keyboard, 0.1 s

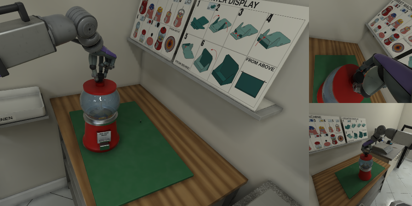R -167 317 693, -1 100 -1, 33 1 94, 26, tips 15 24 122, 24 65 123, 6 65 123, -8 29 64, -17 31 57. Base. Camera 646, 6 51 86, 99 -12 0

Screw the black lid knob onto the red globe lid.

> e12 x15
